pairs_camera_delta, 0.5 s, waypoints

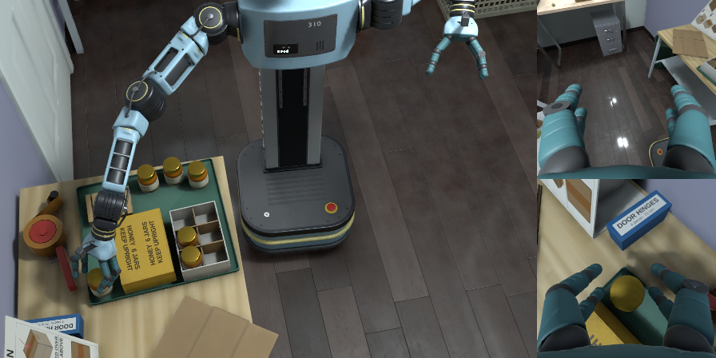R -456 258 1851, -28 87 40, -86 -42 30, 62, tips 19 -39 131, 19 39 131, -19 40 131, -19 -40 131. L 472 -270 1791, -9 100 3, -99 -9 14, 112, tips 19 66 131, 19 -66 131, -19 -66 131, -19 66 131. Base. Camera 2547, -3 -55 -84

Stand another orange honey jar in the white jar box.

R: position x=+0 y=+1 z=+1 rotation rx=+0.4 ry=-0.2 rz=-0.5 grip=-29 thumb thumb_x=+0 thumb_y=+15 thumb_z=-1 index index_x=+0 index_y=-18 index_z=-2 middle middle_x=+0 middle_y=-18 middle_z=-2 ring ring_x=+0 ring_y=+18 ring_z=-2 | L: position x=+0 y=-1 z=+0 rotation rx=+0.0 ry=-0.1 rz=+0.1 | base forward=+0 left=+0 turn_left=+0.0
